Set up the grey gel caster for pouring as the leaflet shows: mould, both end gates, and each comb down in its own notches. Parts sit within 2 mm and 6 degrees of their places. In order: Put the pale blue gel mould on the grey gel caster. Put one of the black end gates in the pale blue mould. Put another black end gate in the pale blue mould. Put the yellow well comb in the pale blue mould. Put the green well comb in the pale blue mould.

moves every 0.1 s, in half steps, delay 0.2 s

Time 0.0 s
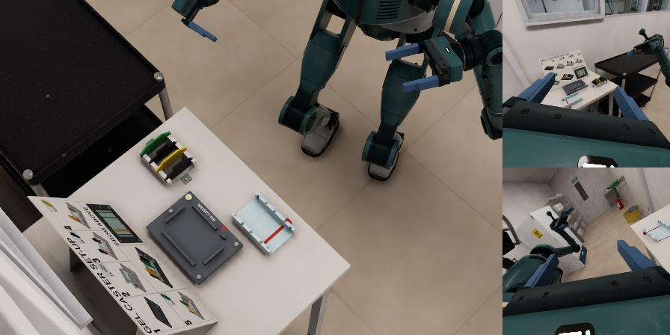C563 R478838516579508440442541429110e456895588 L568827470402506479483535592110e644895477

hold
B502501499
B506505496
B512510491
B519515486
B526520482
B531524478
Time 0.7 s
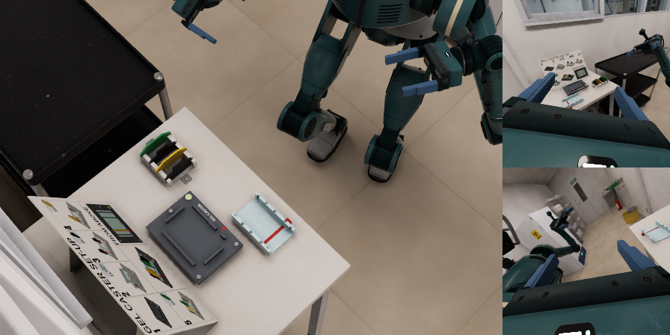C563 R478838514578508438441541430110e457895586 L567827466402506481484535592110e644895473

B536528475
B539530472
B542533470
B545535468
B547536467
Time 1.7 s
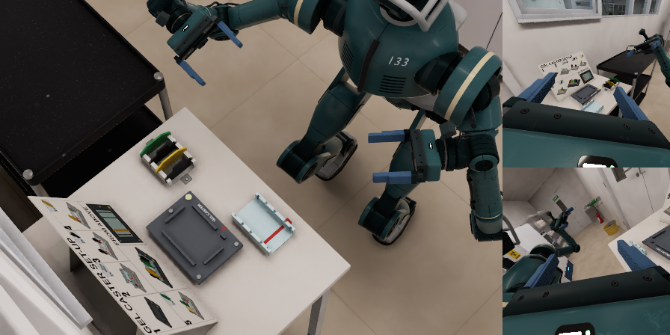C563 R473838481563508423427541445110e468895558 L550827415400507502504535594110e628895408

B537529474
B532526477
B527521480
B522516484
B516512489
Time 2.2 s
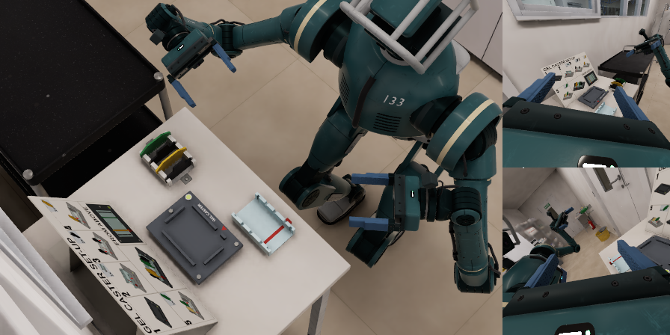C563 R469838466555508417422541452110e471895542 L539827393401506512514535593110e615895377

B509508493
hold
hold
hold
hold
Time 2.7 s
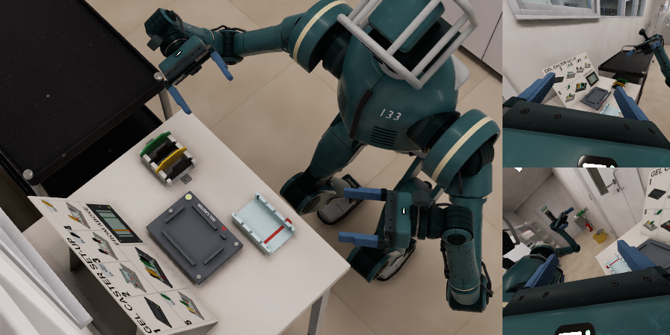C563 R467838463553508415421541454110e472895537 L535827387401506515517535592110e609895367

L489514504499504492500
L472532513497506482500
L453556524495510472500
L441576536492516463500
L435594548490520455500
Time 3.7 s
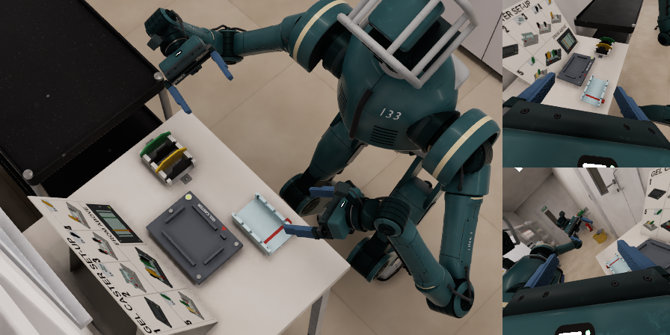C563 R467838463553508415421541454110e472895537 L513857403423555531551526582110e597887363

L441608547490518453500
L446608542491516457500
L459606533494514466500
L471596523496510476500
L484574513498504486500e490524522
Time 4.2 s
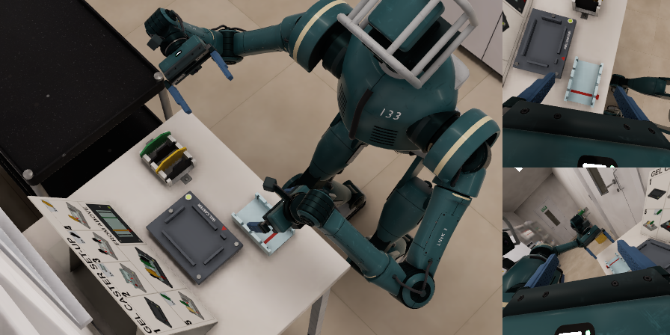C563 R467838463553508415421541454110e472895537 L497885415459584536571505570110e575884368

L493548505
L498524502
hold
hold
L500498500500502500500
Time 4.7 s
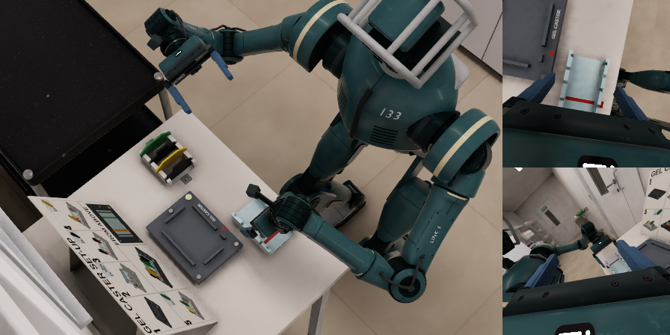C563 R467838463553508415421541454110e472895537 L494900417467587536574500568110e572889372

hold
L500500500500500500500
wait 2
L500510498500500500494
L500522498502500502500
L500532498
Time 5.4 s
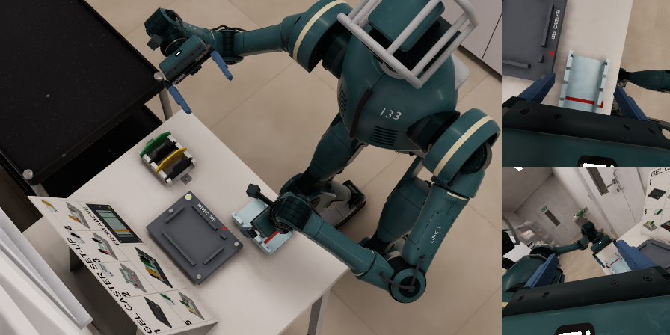C563 R467838463553508415421541454110e472895537 L494900417467587536574500567110e572889372

L500536500
L500530500
L500522500500500500460
L500512500500500500460
L500504500500500500460
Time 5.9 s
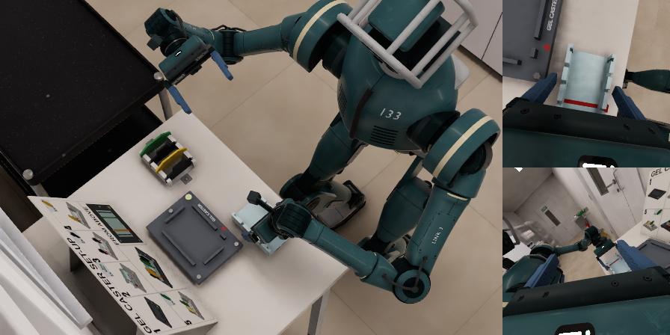C563 R467838463553508415421541454110e472895537 L494908417467587537574500567100e576892373

L500502500500500500460
L500502500500500500490
L500502500500500500490
L500502500500500500490
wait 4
L500486500
L496468499
L479444497
L456436493500498500500
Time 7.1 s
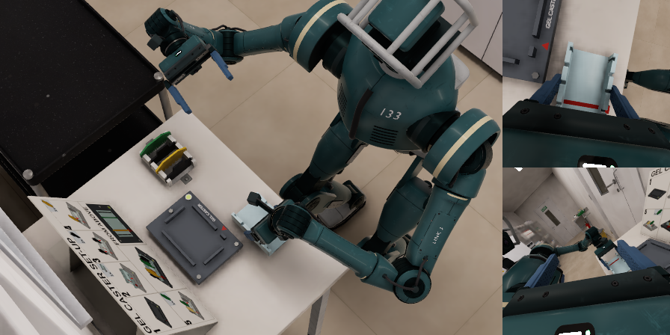C563 R467838463553508415421541454110e472895537 L494908417467587537574499567088e576893373

L423452487
L397476481498500500500
L387492479496500501500e420456542
L385498477
L395502479
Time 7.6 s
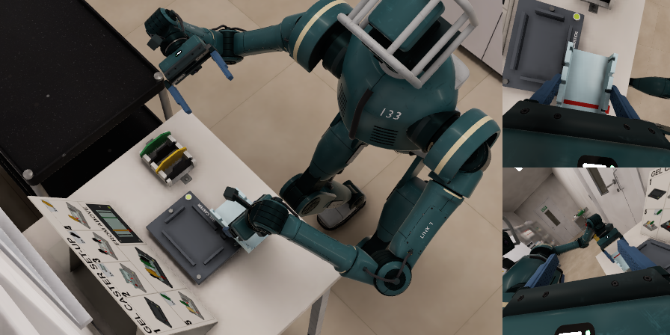C563 R467838463553508415421541454110e472895537 L479896414467587537574499567088e561882375

L411504481496500501500
L439508486
L462510492
L483508495
hold
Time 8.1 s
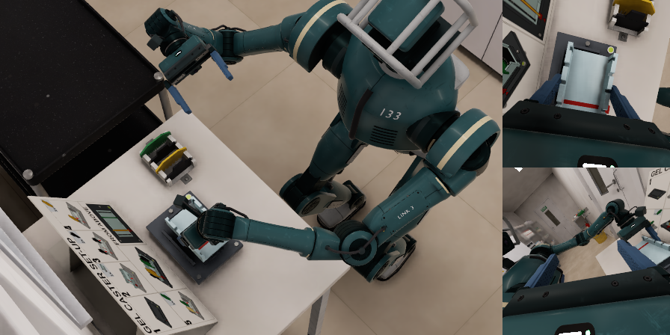C563 R467838463553508415421541454110e472895537 L454897410468588536574499567088e544869388

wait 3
L500500500
hold
hold
L500502502504500499500
L498506502508500499500
L498508502508500497500
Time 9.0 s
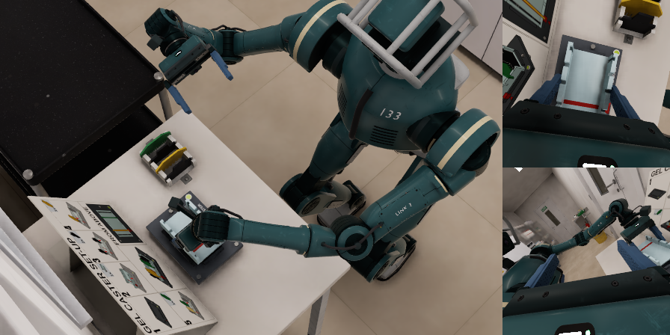C563 R467838463553508415421541454110e472895537 L452898409467588535574500567088e543868389

L498506502508500497500
L500506502
L500508500
L500510500
L500512500
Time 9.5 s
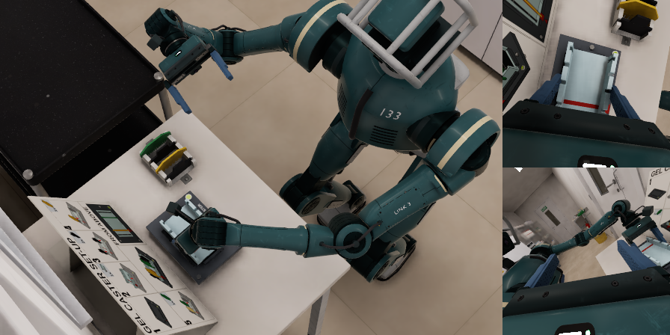C563 R467838463553508415421541454110e472895537 L452900410469586541574495567088e542868390

L502514500496500503500
L502516502495500505500
L502518500495500505500
hold
hold
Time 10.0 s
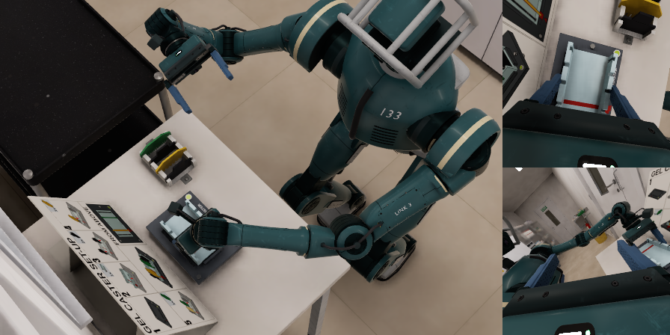C563 R467838463553508415421541454110e472895537 L452901410468586540574497567088e543869390

hold
R493510497506506501460 L500502502500500500516
R486522492515514504460 L500500500
R479540485525524506460
R472554480534534508460 L500496500
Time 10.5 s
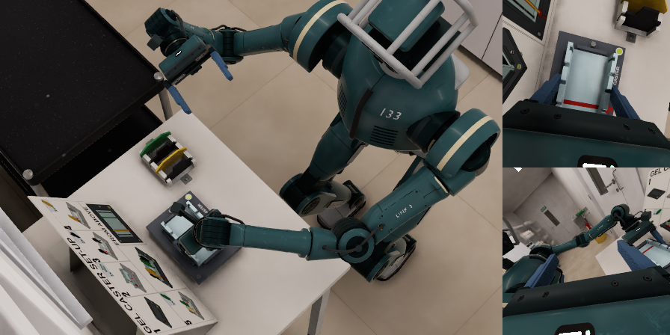C563 R467838463552508415421541455110e472895538 L452903410466586538574499567088e544871389

R464566478540540511460 L500484500
R458574479546546510460 L502468500
R456578479549548512460e493450542 L509444494500492500500
R458578481549548512460 L521428482500482500500
R460576482546546510500 L545434466498466502500
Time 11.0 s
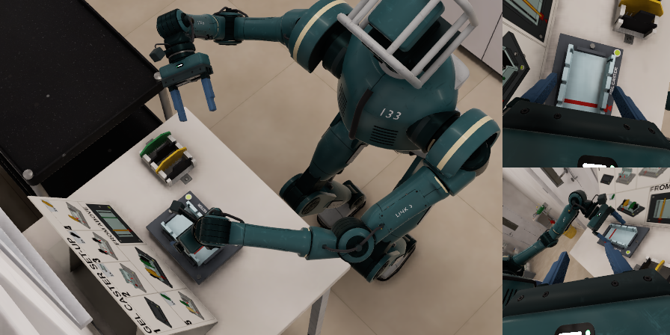C563 R459851458525536410410542491067e473888550 L452901410466586538574499567104e543870389

R461574484546544510500e469444495 L567452450499450504500e566534436
R461580486546544510500e463472462 L583468439499438506500e580546436
R460588489547546512500e465502435 L592478434499432506500e585540441
R466590492542542511500 L598482431501430506500e585532449
R475584494534534508500 L597484429501430506500e580526458
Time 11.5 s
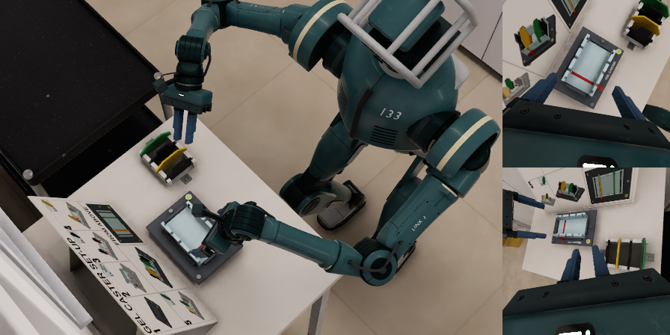C563 R447875453481575436416522550022e466875551 L466885399453585522545502589104e557874375

R485570496521522507500 L599486428501430506500
R494546499511510504500 L600486430501430506500
R498524500 L594484433501436506500e575486463
L581488442503444506500e572464459
L562490457503458504500e559460466
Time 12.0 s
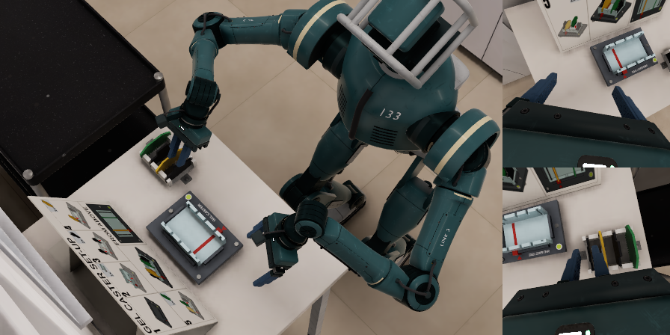C563 R441894451462585464432500573022e463880539 L493880381444582488482502598104e578880364

R500500500 L542496471500472502500e543466477
L522498484500486500500e522478488
hold
hold
hold
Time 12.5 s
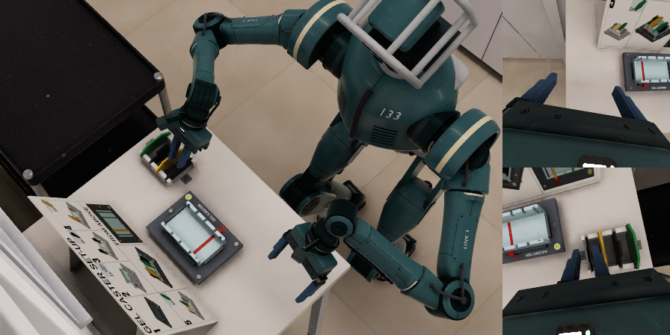C563 R441895451462585465432500573022e463880539 L507878371449581470450500586104e592872357

hold
R500512502
R498524502500502500500
R498530502
R500528502
R500524500
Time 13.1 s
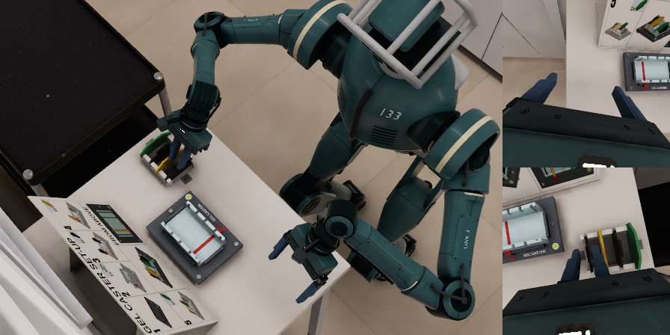C563 R441897451462585465432500574022e464881540 L507878371449581471450500587104e592872356

R500518500500500500478
R500510500
R500506500
R500502500
hold
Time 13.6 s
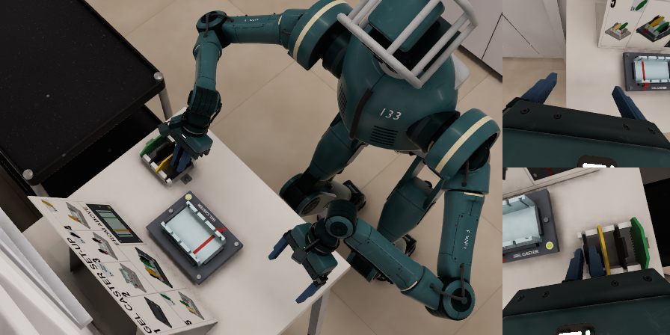C563 R441903451462585465433500574008e465882541 L507878371449581471450500587104e592872357

hold
R500486500
R500466500
R501438494
R507424481
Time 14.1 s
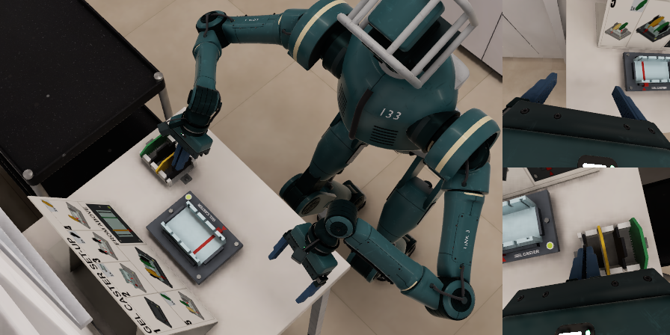C563 R440901452461585465433500574004e465882541 L507878371449581471450500587104e592872357

R516434453
R527456422e471486401
R533478405e473474401
R534490401500500500500e481470402
R536498399e488470407
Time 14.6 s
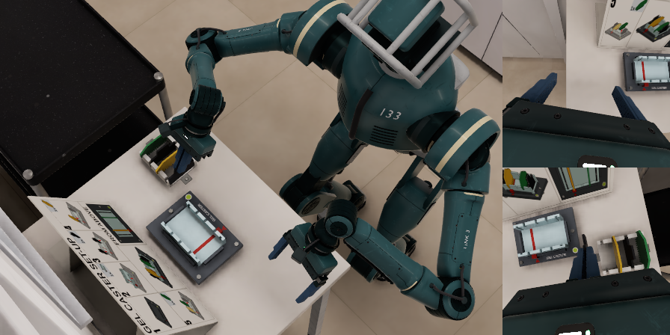C563 R445886439462586465433500574004e459879525 L507878371449581471450500587104e592872357

R537500398e498476405
R537502398
R538502400500500498500e513478407
R535504405e514472416
R530504416
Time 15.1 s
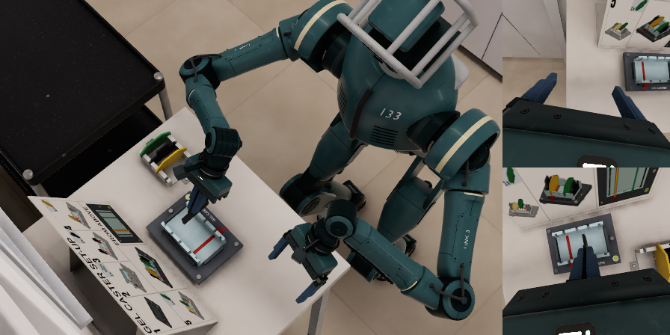C563 R455886413462586466433500574004e457872499 L507878371449581471450500586104e592872356

R522508439
R514512463
R505508483
R501504494
hold
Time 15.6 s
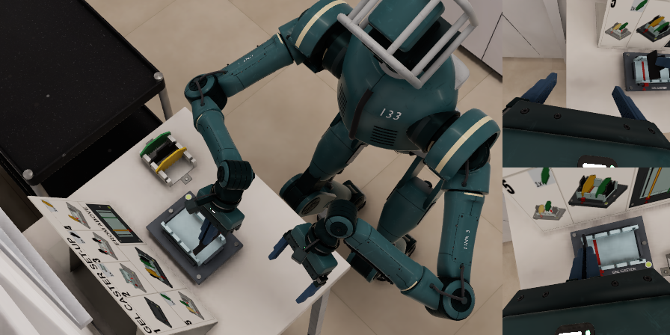C563 R461887396462586466433500574004e461868482 L507878371449581471450500587104e592872357

hold
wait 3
R501510504
R503518504498500502500
R503524504
R500526502
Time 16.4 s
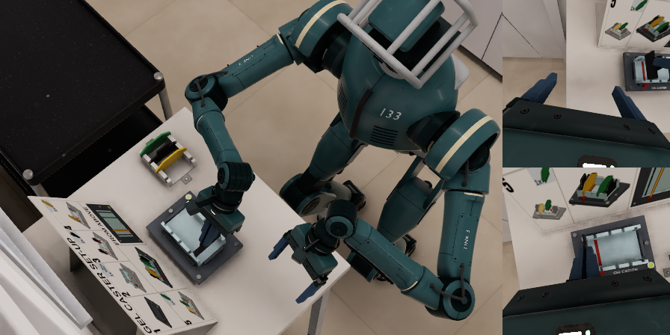C563 R461889396462586466433500574004e462869482 L507878371449581471450500587104e592872356

R500526500
R500524500
R500524500
R498520500
R498512500
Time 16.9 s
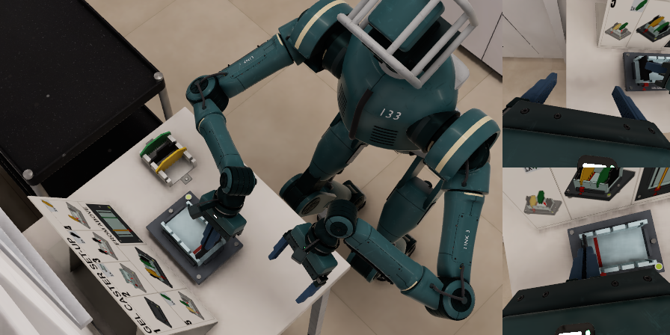C563 R461895396461585465433500574004e462872484 L507878371449581471450500587104e592872356

hold
hold
hold
R500500500500500500518
R500498500
hold
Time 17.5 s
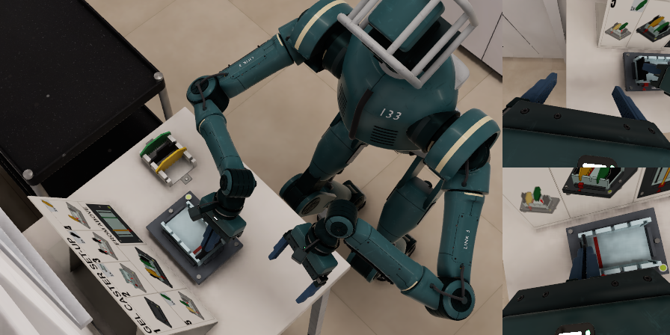C563 R461898396461585465433500574004e462874484 L507878371449581471450500587104e592872356

R500496500
R500484500
R499468504
R490456524
R476454549
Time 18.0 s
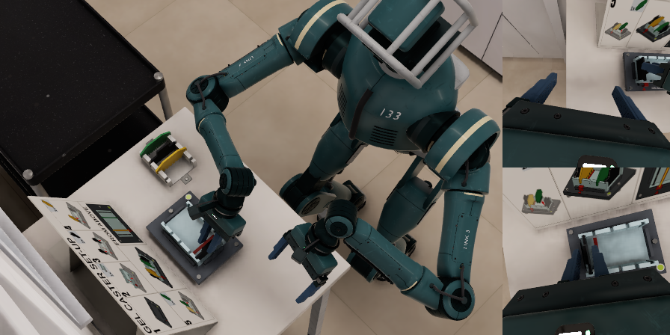C563 R461896396461585465433500574022e462873484 L507878371449581471450500587104e592872357

R466472575
R459488590
R454498597
R454500597
R454500597
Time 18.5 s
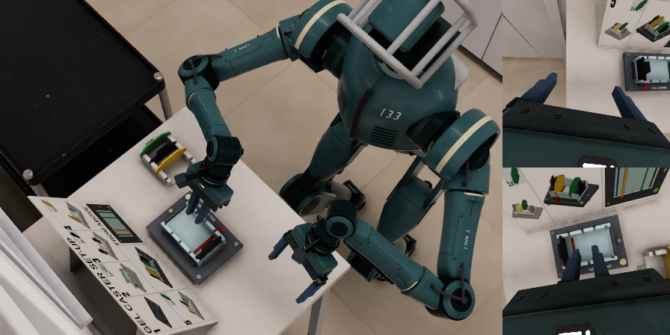C563 R453888414461585465433500574022e457870497 L507878371449581471450500587104e592872357

R454500599502500500500
R456500599
R454500599
R454500599
R456502597
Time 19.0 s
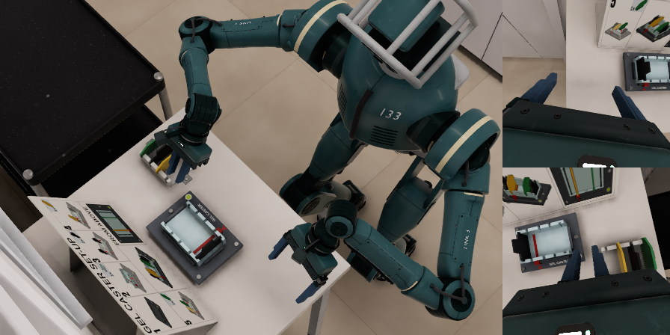C563 R440888440462585465433500574022e455868526 L507878371449581471450500587104e592872356

R462514586
R467528570
R479536544
R491534520
R499520504
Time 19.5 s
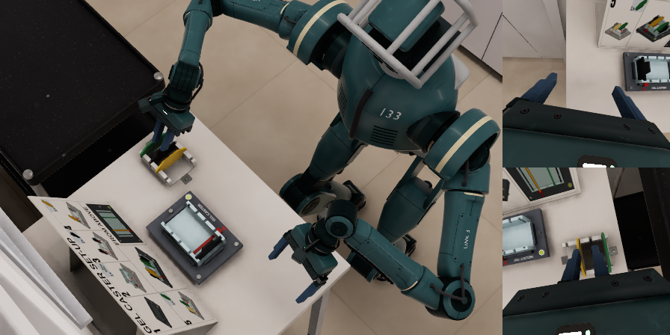C563 R431891461462586465433500574022e463861552 L507878371449581471450500587104e592872357

hold
R500500500
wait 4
R500512500
R502524500
R502530500
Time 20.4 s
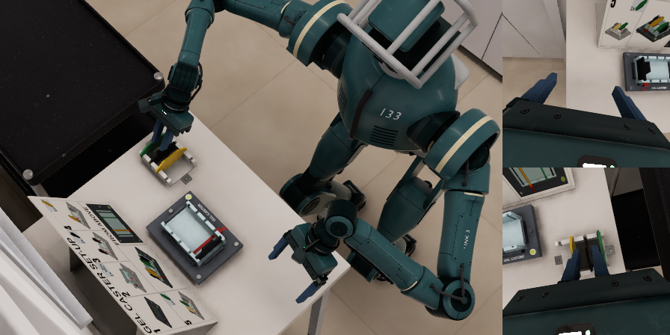C563 R430895463462586465433500574022e465861555 L507878371449581471450500587104e592872357

R500530500
R500524500498500500500
R500518500498500500478
R500510500
hold
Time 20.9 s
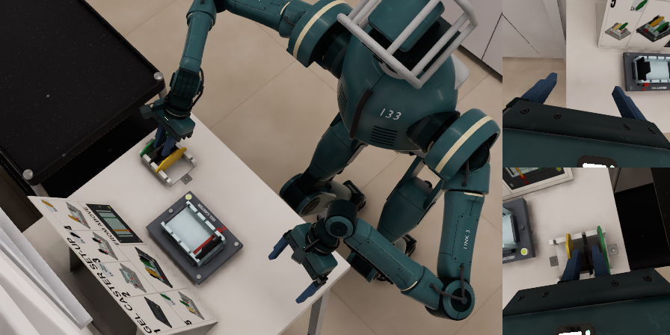C563 R430903463462585465433500574021e465862556 L507878371449581471450500587104e592872357

hold
hold
hold
R500486500
R500466500
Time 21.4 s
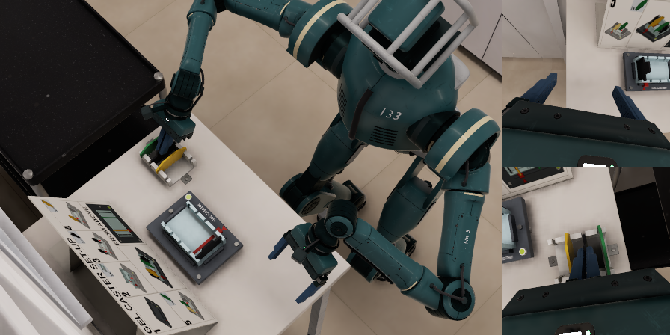C563 R430903463462585465433500574004e466862556 L507878371449581471450500587104e592872357

R501440494
R505426481
R512436449
R519456420e458522410
R524480401502500500500e459526391
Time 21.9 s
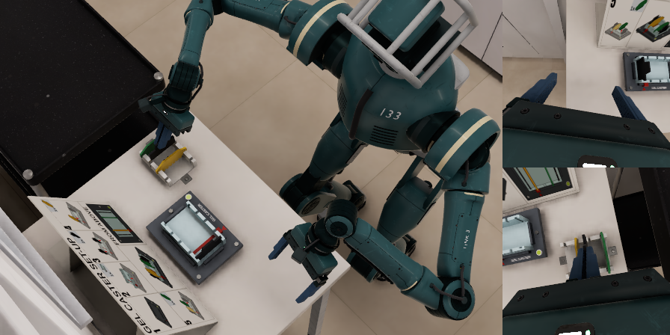C563 R431890461462585465433500574004e464861554 L507878371449581471450500587104e592872357

R525494396
R525500398
R523500399
R524502403
R522506415
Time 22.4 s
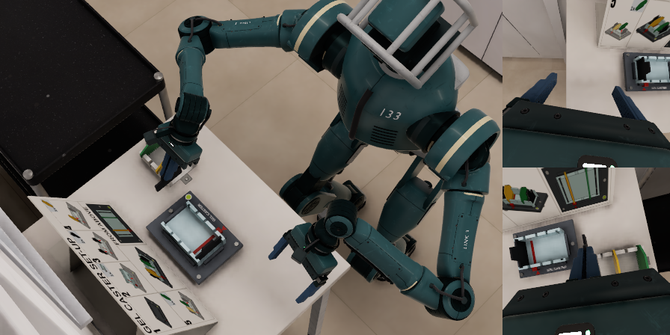C563 R436886437462586466433500574004e455868526 L507878371449581471450500587104e592872356

R516508438
R510510464
R503508483
R501504496
hold
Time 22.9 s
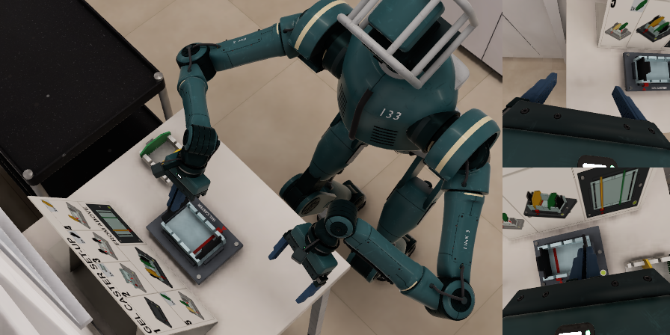C563 R441888417462586465433500574004e455869506 L507878371449581471450500587104e592872356

hold
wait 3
R500510500
R500518500
R500522500498500502500
R500522500
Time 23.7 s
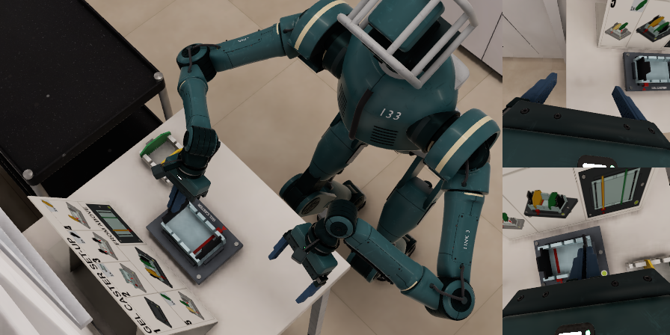C563 R441888417462586465433500574004e455870506 L507878371449581471450500587104e592872356

R500524500
R500524500
R500522500
R500520500
R500512500
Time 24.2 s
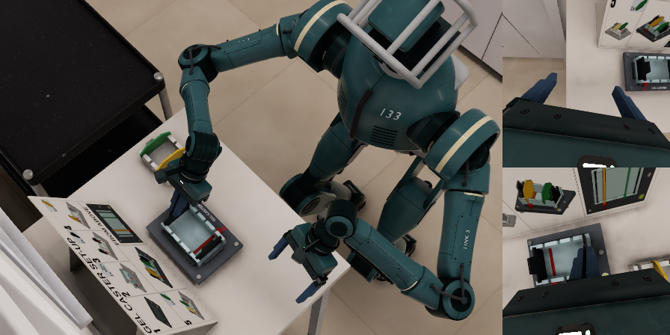C563 R441895417461585465433500574004e456873508 L507878371449581471450500587104e592872356

hold
hold
R500500500500500500518
hold
R500498500
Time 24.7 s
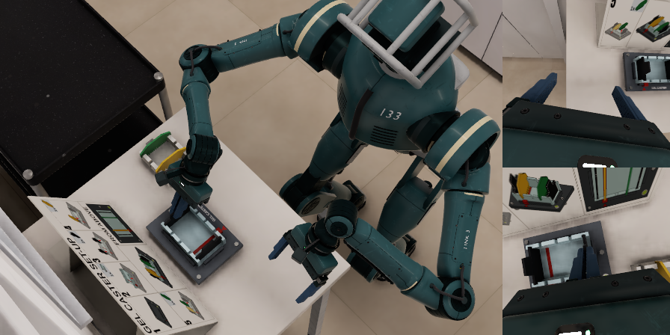C563 R441898417461585465433500574004e456874508 L507878371449581471450500587104e592872356

R500496500
R500482500
R499468504
R494458527
R491456556
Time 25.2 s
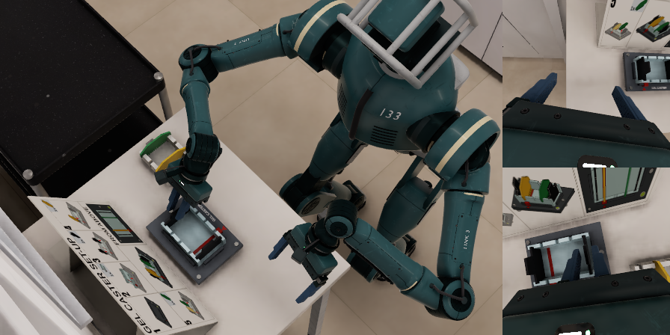C563 R441895417461585465433500574022e456873508 L507878371449581471450500587104e592872356

R486468586
R485488602502500498500
R484500608
R484502606
R484514598
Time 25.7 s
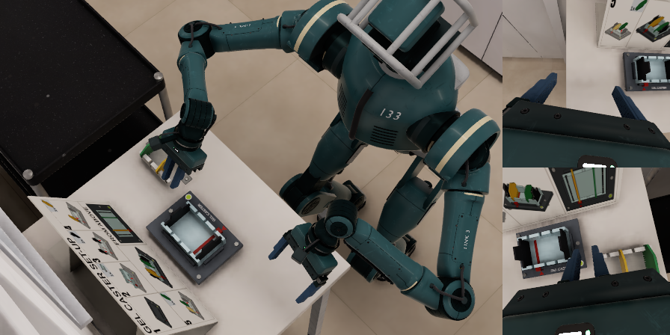C563 R438888437461585465433500574022e455869523 L507878371449581471450500587104e592872356

R488526583
R493534552
R498532523
R499522504
R500508500
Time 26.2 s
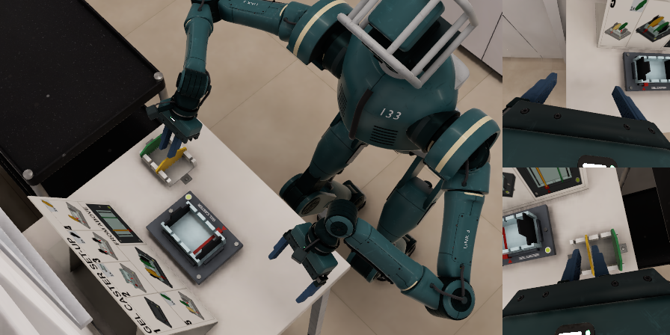C563 R435892457462585465433500574022e462864549 L507878371449581471450500587104e592872357

hold
hold
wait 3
R500512500
R500522500
R500528502500500502500
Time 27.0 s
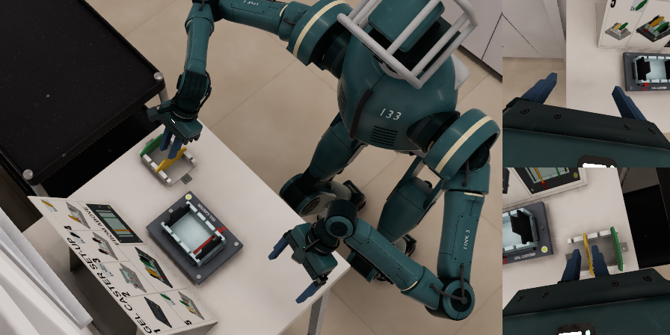C563 R435895457462586465433500574022e462864550 L507878371449581471450500587104e592872357

R500526500
R502524500
R502518500500500500478
R500510500
hold
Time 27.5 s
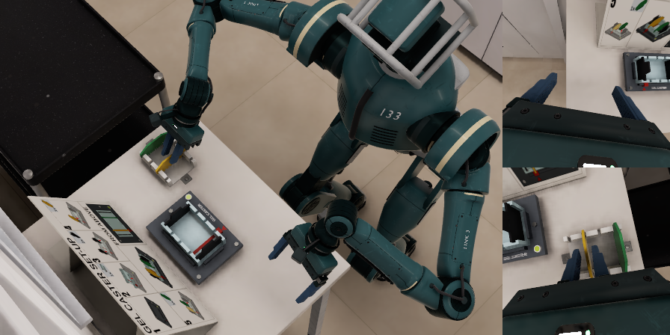C563 R435902457461585465433499574022e463865551 L507878371449581471450500587104e592872356

R500502500
hold
hold
R500484500
R500462498
R503434491
